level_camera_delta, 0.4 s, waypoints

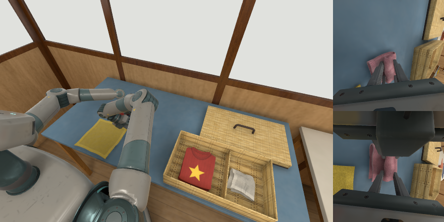R -185 835 602, 65 76 -3, 72 -63 -30, 36. L -163 834 671, 55 75 -37, 75 -64 -18, 36. Base. Camera 1658, 1 72 69, 100 -1 0

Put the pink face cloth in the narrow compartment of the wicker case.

R430453525509498528503 L429453525510503527503 B500500500
